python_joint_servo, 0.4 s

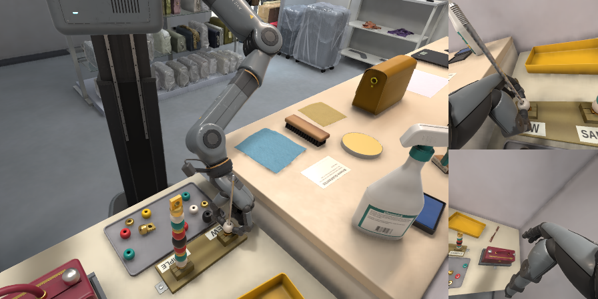R joints 77 64 -36 101 -109 98 -134, 549 -130 551, 0 0 -100, 100 0 0, 96, tips 17 -13 122, 29 106 123, 6 107 125, -18 107 121. L joints 29 48 -68 92 7 -65 132, 581 233 45, 22 -22 -95, -59 -80 4, 10, tips 17 -28 107, 25 -63 109, 6 -45 64, -14 -43 56. Torso joints 792. Base. Camera 977 97 606, -76 22 -61, 24 97 4
right.servo_j([1.348, 1.116, -0.623, 1.758, -1.904, 1.715, -2.333])
right.gripper.move(0.096)
right.move_thumb(0.017, -0.013, 0.122)
right.move_index(0.029, 0.106, 0.123)
right.move_middle(0.006, 0.107, 0.125)
right.move_ring(-0.018, 0.107, 0.121)
left.servo_j([0.508, 0.843, -1.192, 1.600, 0.128, -1.134, 2.298])
left.gripper.move(0.010)
left.move_thumb(0.017, -0.028, 0.107)
left.move_index(0.025, -0.063, 0.109)
left.move_middle(0.006, -0.045, 0.064)
left.move_ring(-0.014, -0.043, 0.056)
torso.move(0.792)
base.move(0.000, 0.000, 0.000)

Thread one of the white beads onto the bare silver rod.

right.servo_j([1.349, 1.115, -0.625, 1.756, -1.905, 1.715, -2.334])
left.servo_j([0.506, 0.832, -1.195, 1.580, 0.121, -1.121, 2.301])
left.gripper.move(0.000)
left.move_thumb(0.018, -0.032, 0.105)
left.move_index(0.025, -0.056, 0.106)
left.move_ring(-0.014, -0.043, 0.057)
